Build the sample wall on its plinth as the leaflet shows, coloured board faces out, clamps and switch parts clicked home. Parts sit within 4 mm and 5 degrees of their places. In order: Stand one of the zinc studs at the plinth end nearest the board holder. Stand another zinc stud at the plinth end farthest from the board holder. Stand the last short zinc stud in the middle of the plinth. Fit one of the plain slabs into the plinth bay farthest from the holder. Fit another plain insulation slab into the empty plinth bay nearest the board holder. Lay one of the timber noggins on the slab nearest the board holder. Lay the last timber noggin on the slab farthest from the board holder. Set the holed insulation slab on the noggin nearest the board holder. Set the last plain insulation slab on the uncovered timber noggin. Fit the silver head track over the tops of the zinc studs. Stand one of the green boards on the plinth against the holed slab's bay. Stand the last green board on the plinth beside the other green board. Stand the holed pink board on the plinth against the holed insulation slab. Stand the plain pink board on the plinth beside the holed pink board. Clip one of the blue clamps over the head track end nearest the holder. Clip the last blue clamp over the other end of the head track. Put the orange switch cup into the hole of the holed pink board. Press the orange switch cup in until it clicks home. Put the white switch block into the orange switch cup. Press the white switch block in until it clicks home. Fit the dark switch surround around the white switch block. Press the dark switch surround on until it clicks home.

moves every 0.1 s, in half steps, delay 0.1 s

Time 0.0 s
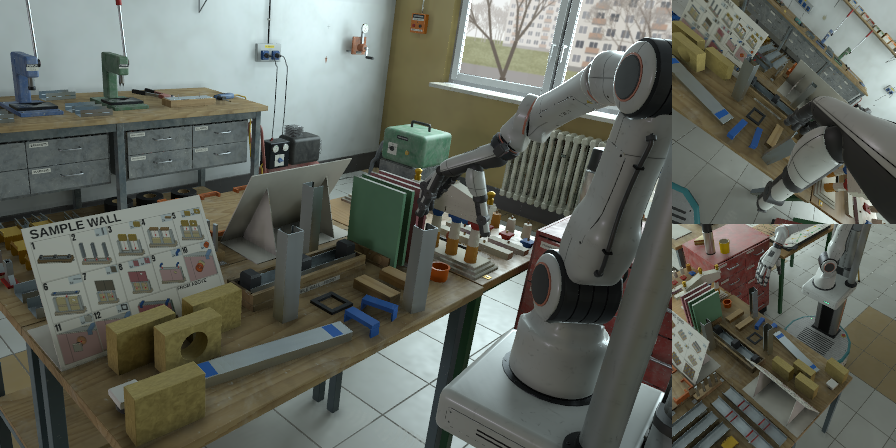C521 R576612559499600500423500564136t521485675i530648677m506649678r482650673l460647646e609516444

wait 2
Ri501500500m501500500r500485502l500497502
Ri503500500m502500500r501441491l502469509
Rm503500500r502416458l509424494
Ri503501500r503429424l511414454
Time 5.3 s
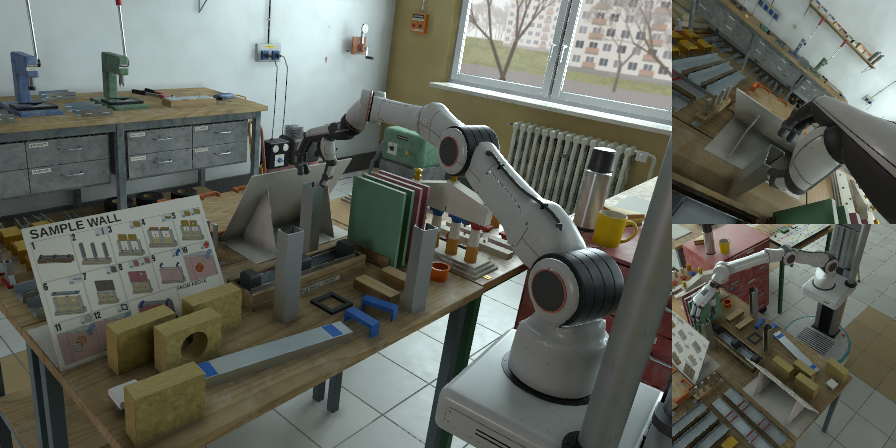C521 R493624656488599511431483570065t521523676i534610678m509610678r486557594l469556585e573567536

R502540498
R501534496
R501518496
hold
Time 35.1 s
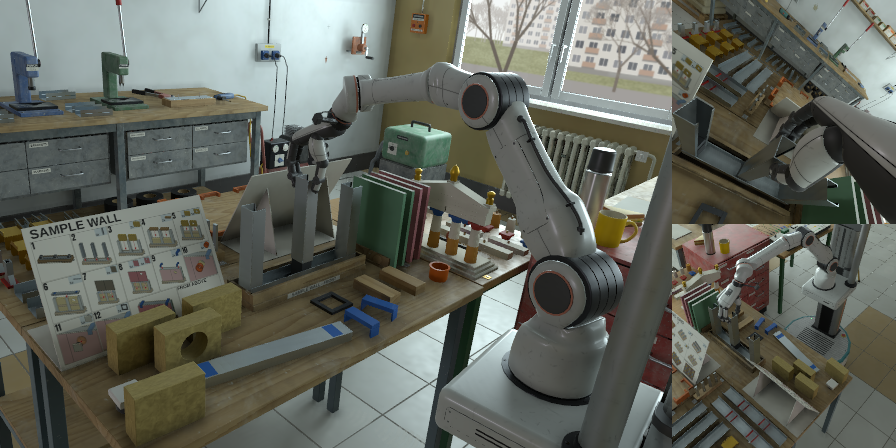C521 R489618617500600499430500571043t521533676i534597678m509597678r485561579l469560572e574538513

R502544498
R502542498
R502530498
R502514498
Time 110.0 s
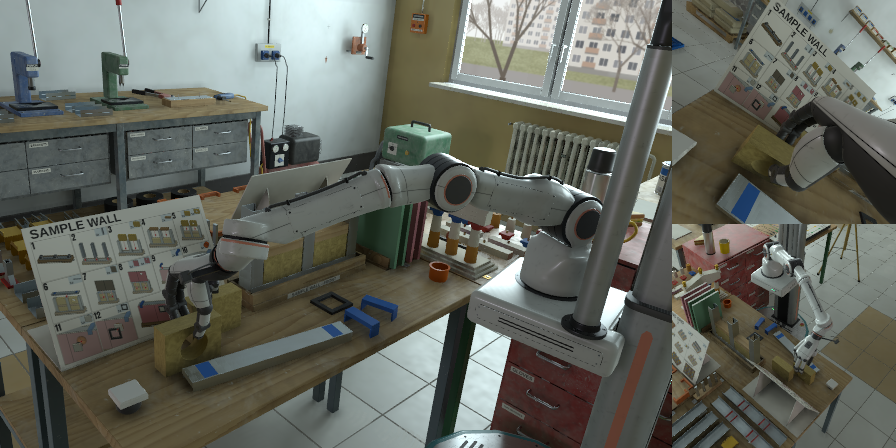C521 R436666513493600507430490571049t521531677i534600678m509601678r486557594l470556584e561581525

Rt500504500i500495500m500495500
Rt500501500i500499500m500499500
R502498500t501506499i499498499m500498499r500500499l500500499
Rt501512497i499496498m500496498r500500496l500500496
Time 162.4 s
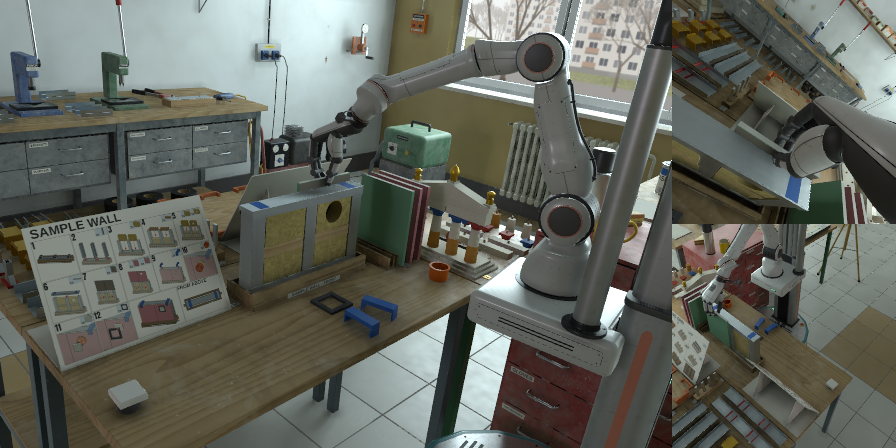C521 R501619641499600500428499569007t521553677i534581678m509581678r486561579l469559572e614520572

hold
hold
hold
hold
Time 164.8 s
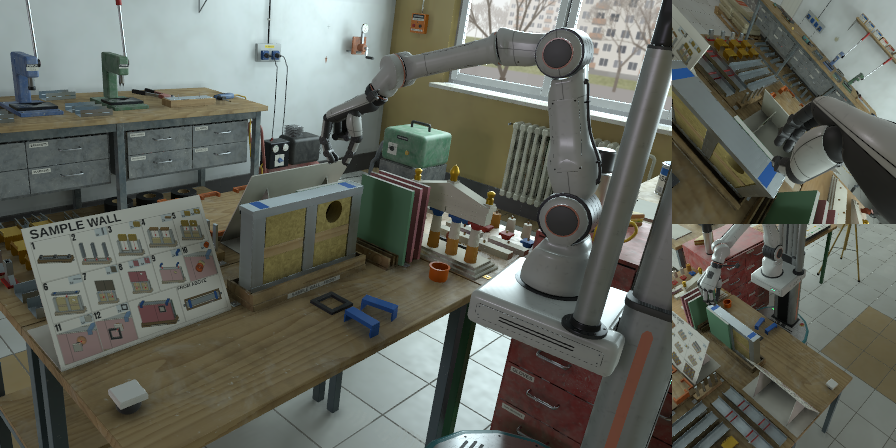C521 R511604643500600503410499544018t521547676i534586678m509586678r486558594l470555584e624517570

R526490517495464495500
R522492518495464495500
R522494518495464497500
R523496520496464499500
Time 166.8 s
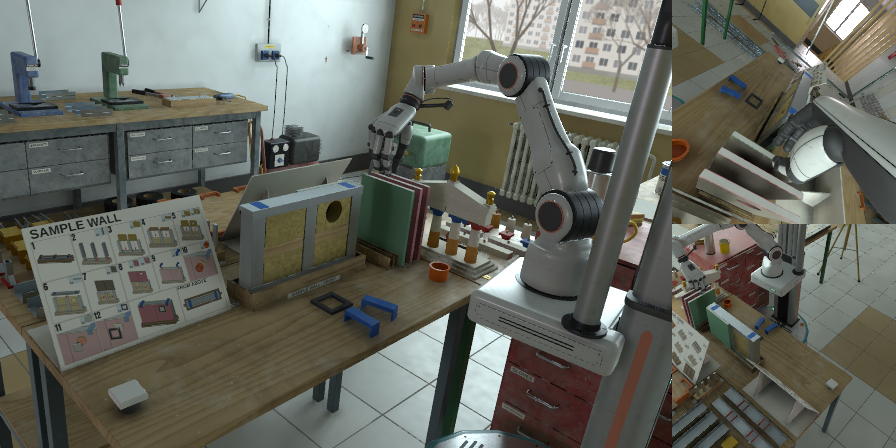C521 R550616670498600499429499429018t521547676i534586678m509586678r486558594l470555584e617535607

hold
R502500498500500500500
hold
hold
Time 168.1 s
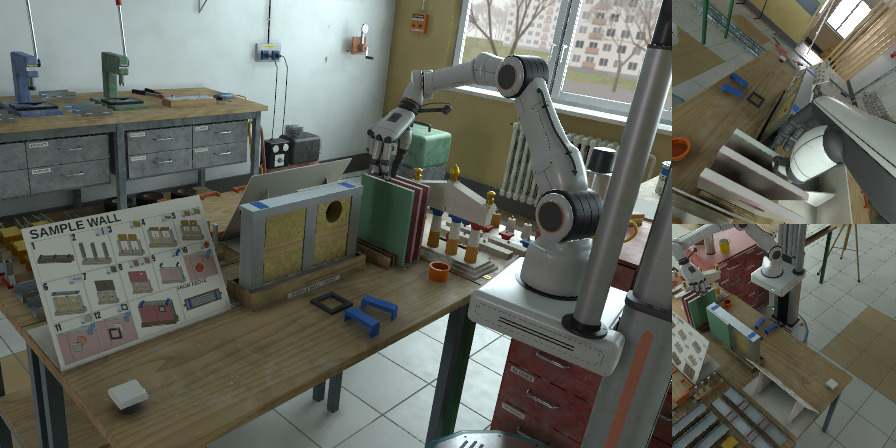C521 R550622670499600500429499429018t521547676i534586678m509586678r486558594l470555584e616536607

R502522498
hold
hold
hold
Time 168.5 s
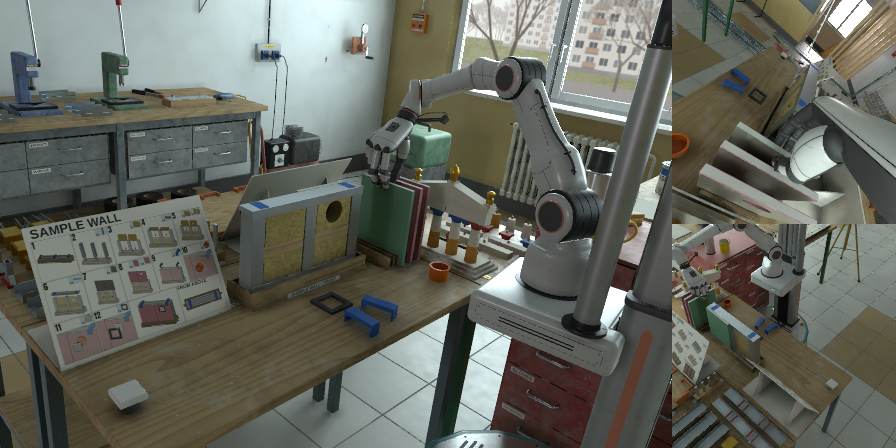C521 R549628670499600500429500429018t521547676i534586678m509586678r486558594l470555584e615536608

Rt500501501i500498500m500497500
Rt500504501i500495500m500495500
Rm500495500
Rt500506500i500495500m500495500
Rt500501500i500495500m500499500
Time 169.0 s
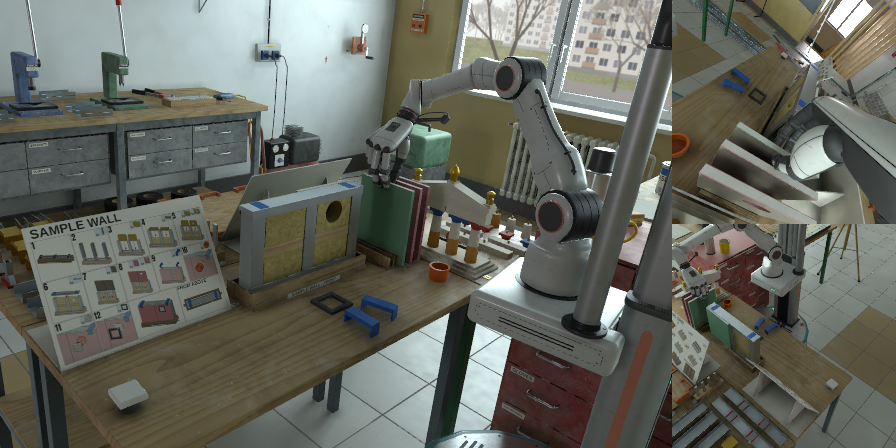C521 R549627670499600500429500429011t521550677i534582678m509582678r486558594l470555584e615536608

Rt500506498i500498499m500498499r500500499
Rt501515495i499495498m500494497r500500496l501501497
Rt502524492i498492496m499490495l501501496
R502494500t502524491i497489496m499489494r500500496
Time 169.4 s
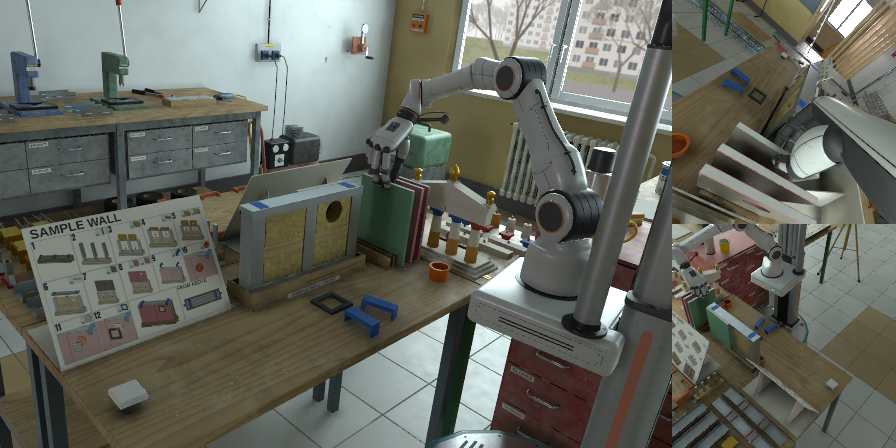C521 R549628670499600500429500429009t521551677i534581678m509581678r486558593l470556584e615536608

R502472500t502524492i497488496m499488495r500500496l501501496
R502444498r500500496
R499414496m499488495r500500496l501501497
R496396491502502498500r500501496l500501497
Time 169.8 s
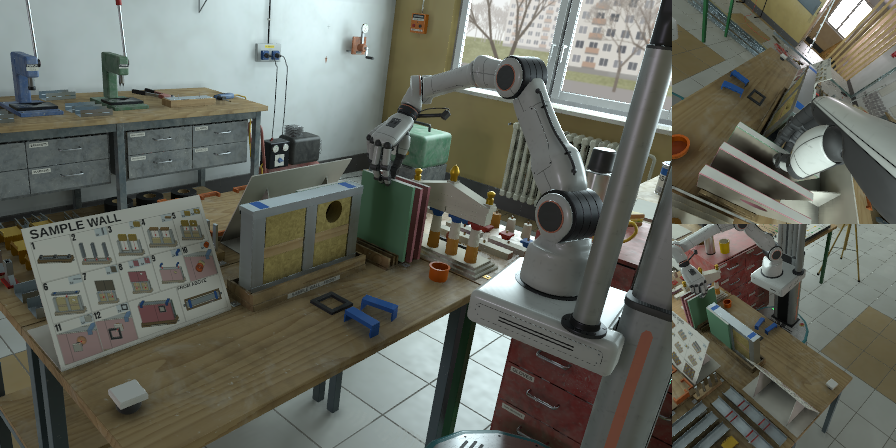C521 R550622670499600500429499429007t521552677i533581678m509581678r486558587l470557578e616535607

R485392479501510494500
R474394465502518489500t503524491r499501496l500501497
R470400453501522487500
R469404449502524489500r499501497l500501497
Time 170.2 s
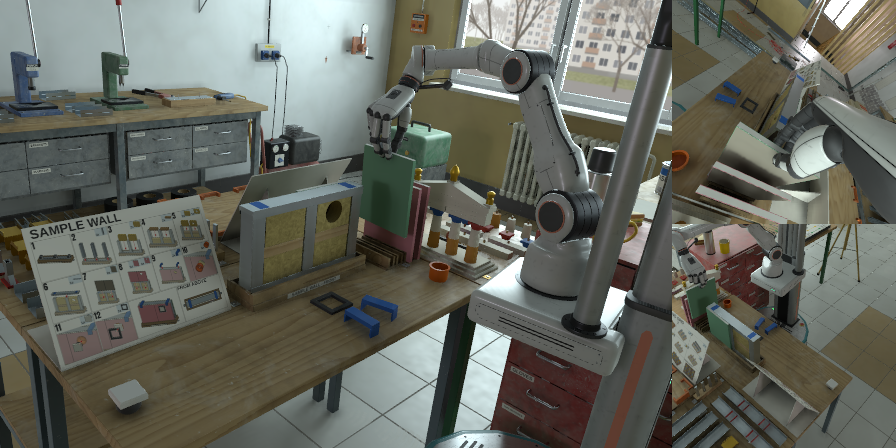C521 R547600666503600501425503434007t521552677i533581678m509580678r486558583l470558575e617531601

R472406447502524491500
R474406444503526493500r500502498
R473408442503526495500
R475410438502528500500
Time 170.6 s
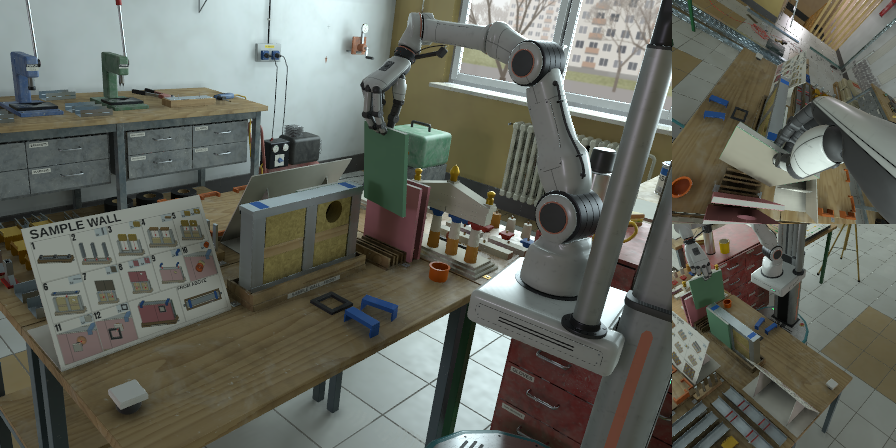C521 R541580655511599501414510450007t521552677i533581678m509580678r486559580l469559572e618525590

R472412436502530502500
R471414439501532504500
R466422444500534510500
R463432453501534516500
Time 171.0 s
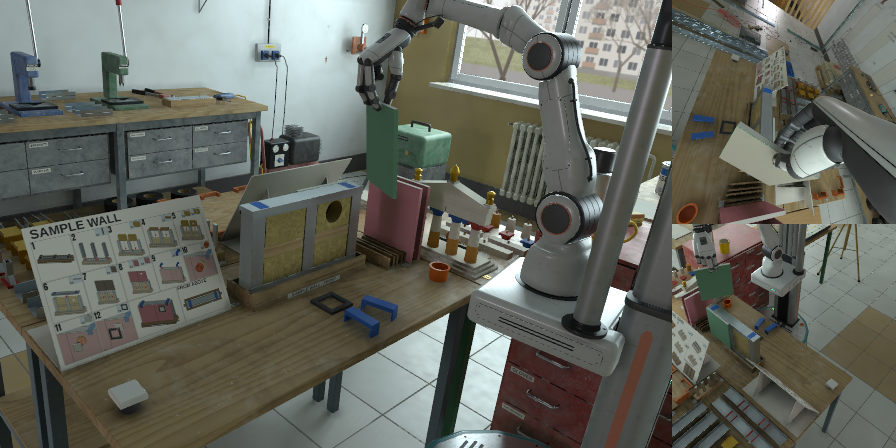C521 R534561641512599500405511471007t521552677i533581678m509580678r486560580l469559572e622520580

R460446468502532520500
R453458481501530522500
R449474499499528525500
R443486510500528527500
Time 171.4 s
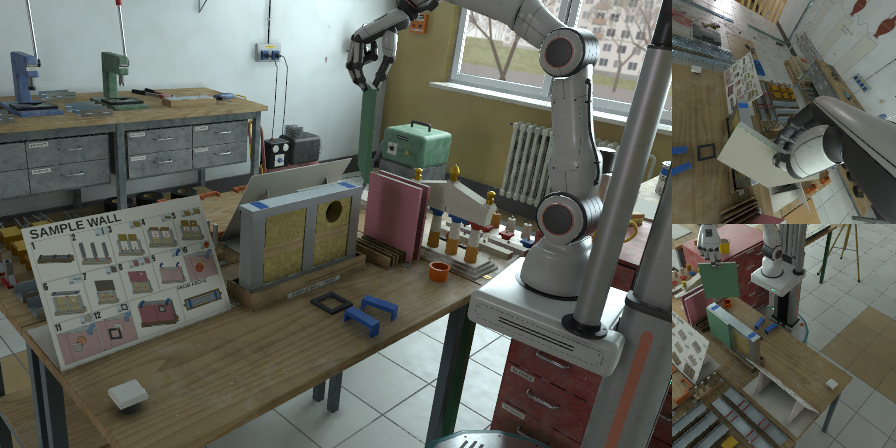C521 R524550633499600498400499496007t521553677i533581678m509580678r486560580l469559572e627517571

R435496520497530525500
R421506521494532520500
R410520517494528511500
R401530513493526504500
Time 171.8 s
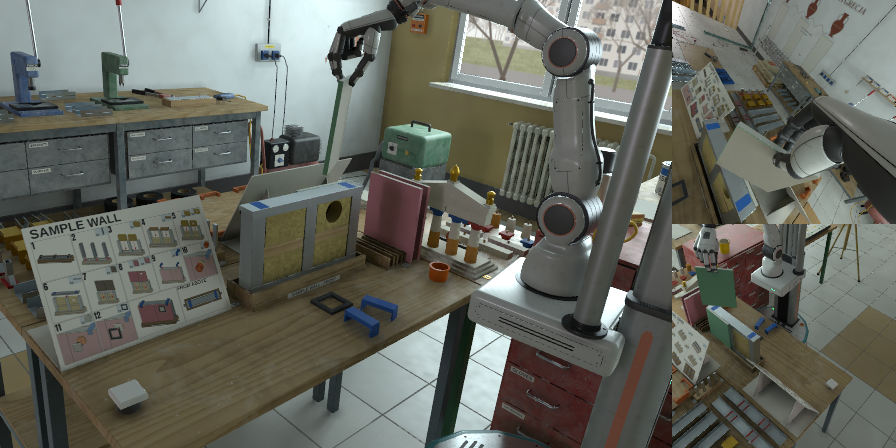C521 R508549636483598497403484518007t521553677i533581678m509581678r486560580l469559572e626517570

R401538505493522497500t502522492m499488494r499501499
R403546498497520495500
R406552491498518492500
R409556485498518490500
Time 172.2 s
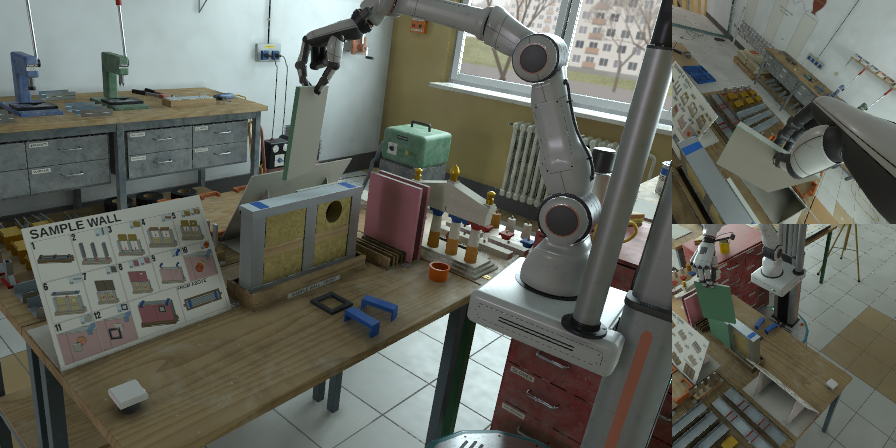C521 R486557637485599494407488536007t521553677i533581678m508580678r485561579l469559572e612522577

R412562480500520490500
R417566477502520489500
R426568469504520491500
R431574464505522493500
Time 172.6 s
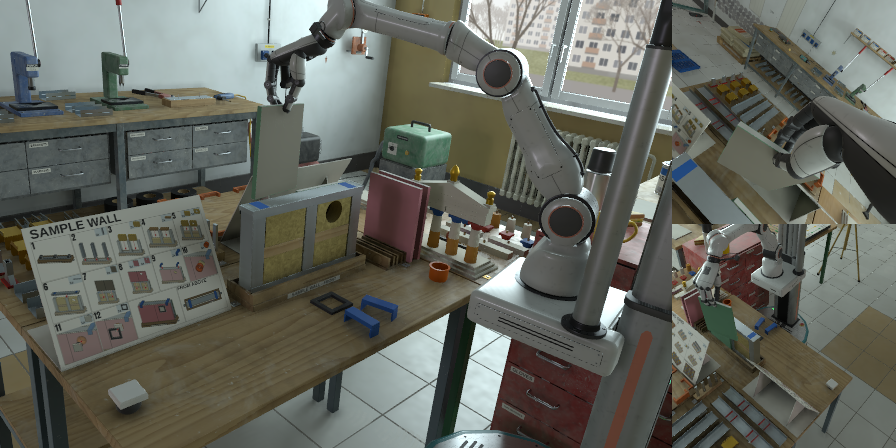C521 R467571632493600494413497549007t521553677i533581678m508580678r485561579l469559572e594533580

R443576453505524495500
R456578446507522496500
R485576438505518497500
R510578432503514497500
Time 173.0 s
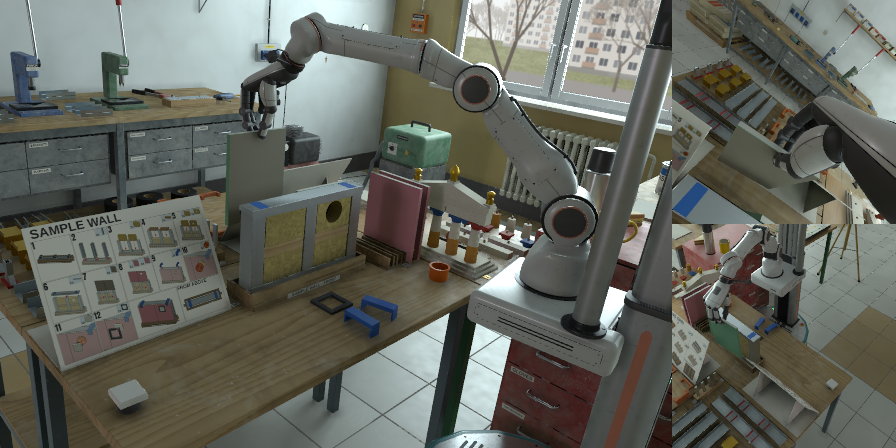C521 R454588622498600498423500563007t521553677i533581678m508580678r485561579l469559572e582540575

R533572436504510499500
R545564441502506500500
R542552456500504498500
R531542471
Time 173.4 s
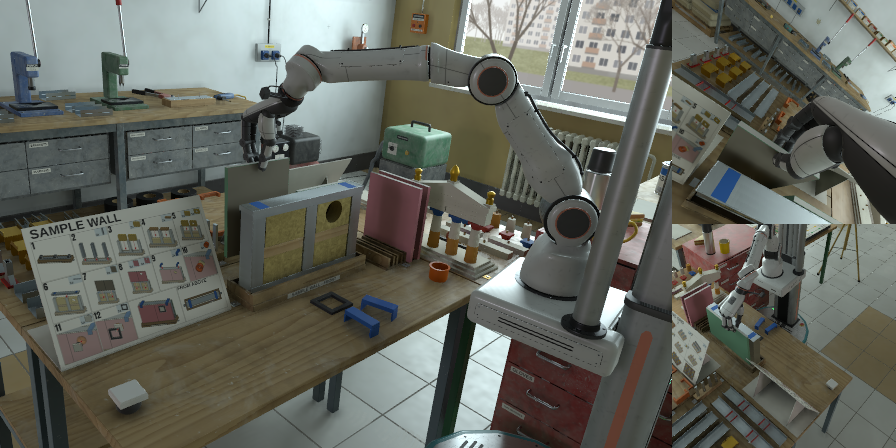C521 R459605608499600500428499570007t521552677i533581678m508580678r485561579l469559572e589533567

R517524484
hold
R504494501
hold
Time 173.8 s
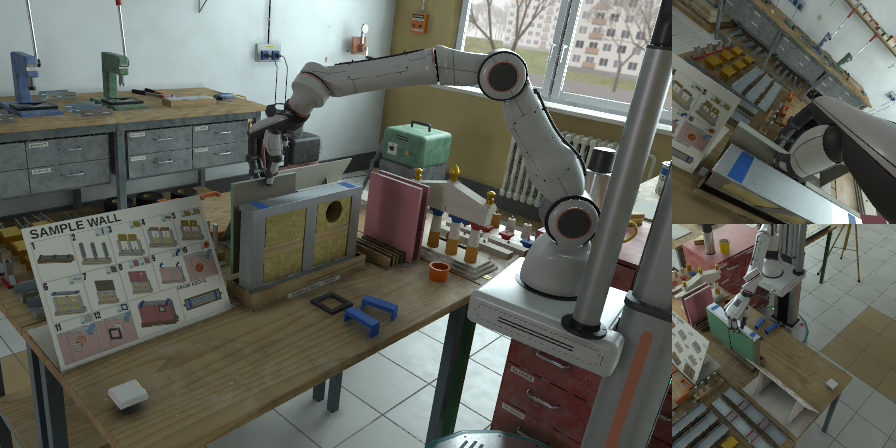C521 R462612604499600500429499570007t521553677i533581678m508580678r485561579l469559572e591531566

hold
hold
hold
hold
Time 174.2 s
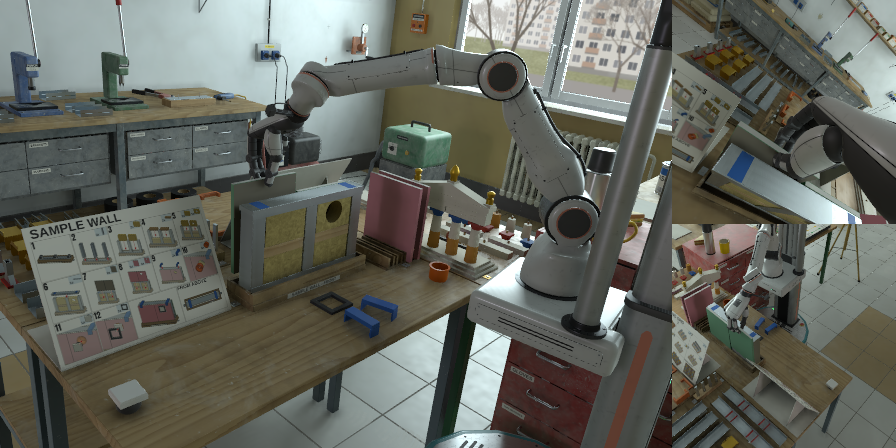C521 R463612604500600500429500570007t521552677i533581678m508580678r485561579l469559572e591531566

R504494501
hold
hold
R504494501
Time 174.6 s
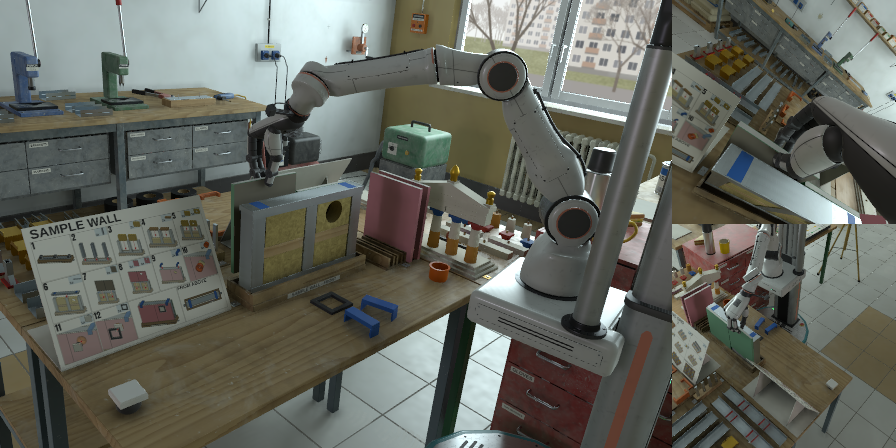C521 R463612604500600500429500570007t521552677i533581678m508580678r485561579l469559572e591531566

hold
hold
R507500503
R511504504500500502500
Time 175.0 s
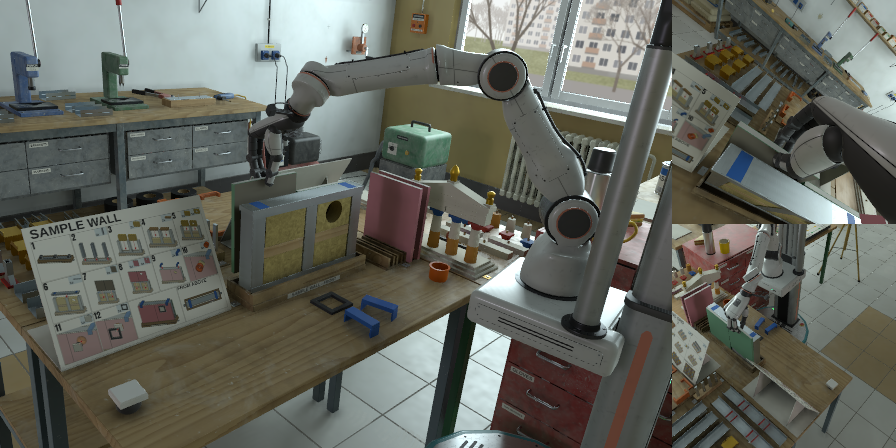C521 R463612604500600500429500570007t521552677i533581678m508580678r485561579l469559572e591531566

R513506503
R511504502
R509504502500498502500t501522492i498487495
R509502502
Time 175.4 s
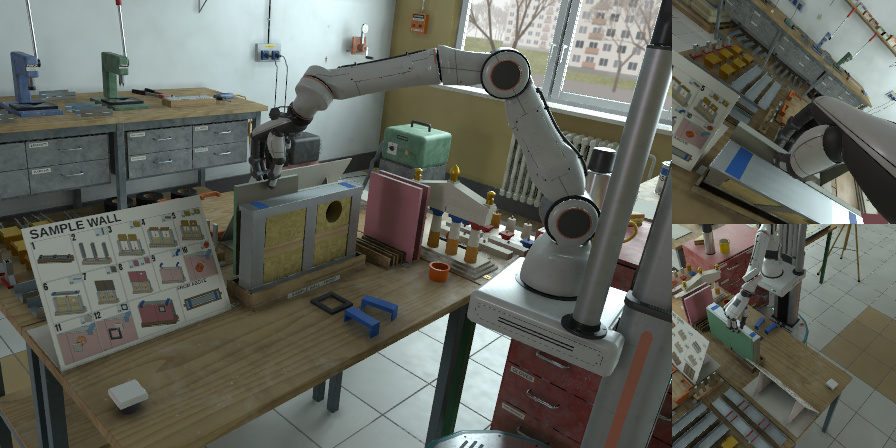C521 R464614605499600500429499570007t521553677i533581678m508580678r485561579l469559572e593530566

R511500502500500502500
R509502502
R507500503
R507500503
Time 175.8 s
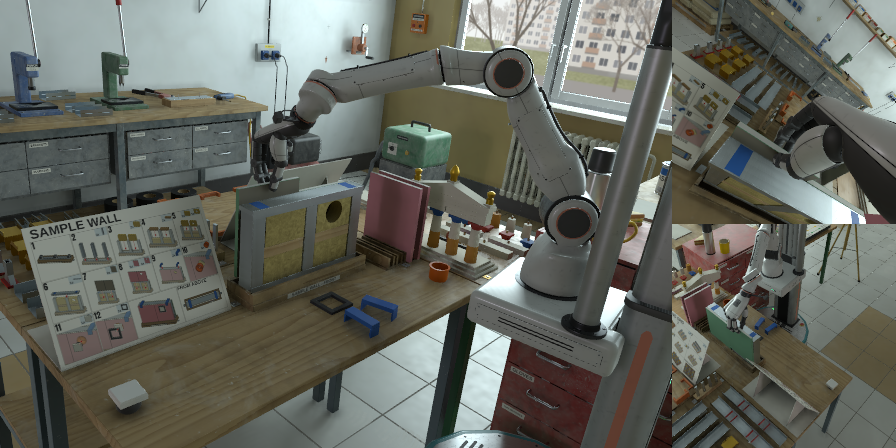C521 R465615605498600500429498570007t521552677i533580678m508580678r485561579l469559572e594529566

hold
hold
hold
R504494501
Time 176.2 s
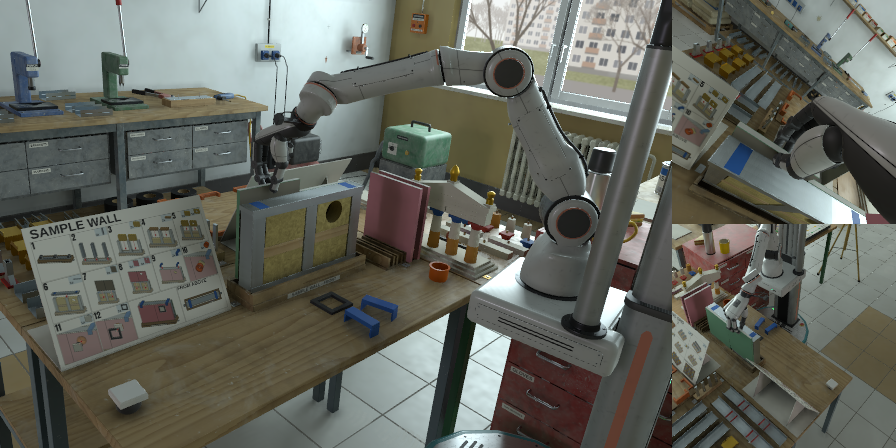C521 R466616606498600500429498570007t521552677i533580678m508580678r485561579l469559572e594529566

hold
hold
hold
R497500505
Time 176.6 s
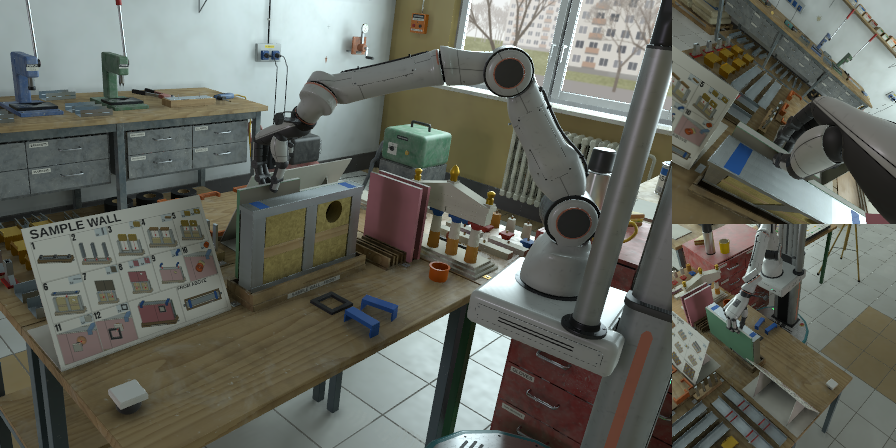C521 R466616606498600500429498570007t521552677i533580678m508580678r485561579l469559572e594529566

R491504508498498502500
R495502505
R502498502
R509498494500500500500
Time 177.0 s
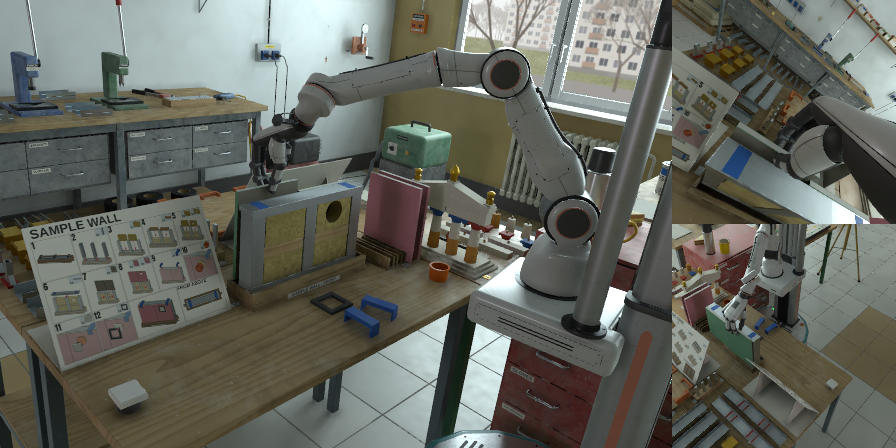C521 R464618607497600500428498569007t521552677i533580678m508580678r485561579l469559572e593530567

R514500489
R510500492
R505500497
R504502501
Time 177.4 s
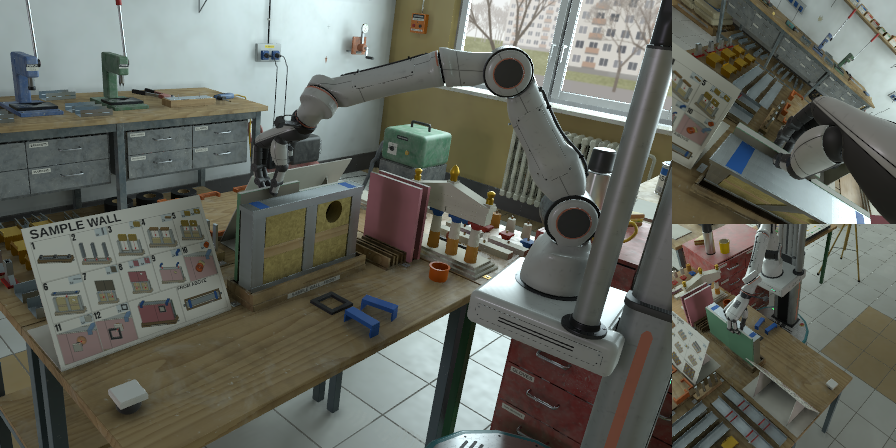C521 R466618605497600500428498569007t521552677i533580678m508580678r485561579l469559572e594529566

R504504501502500502500
R504506501
R506506501
hold
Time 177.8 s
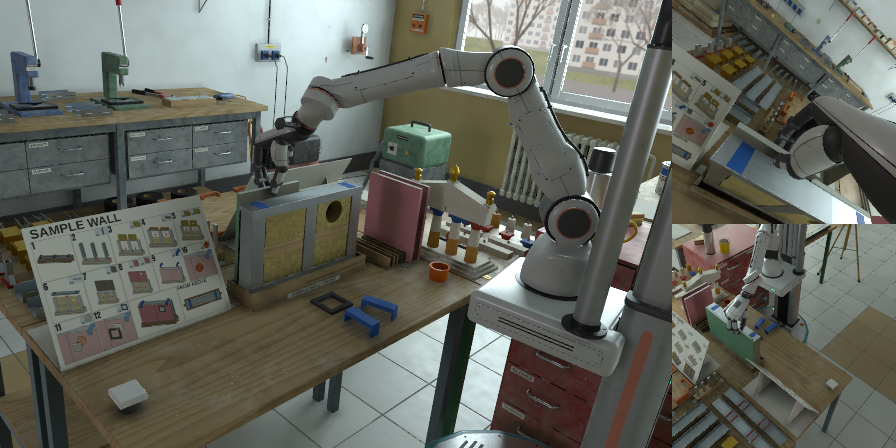C521 R466618605496600501428496569007t521552677i533580678m508580678r485561579l469559572e594529566

hold
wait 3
R504492499
R504480499
R502480502
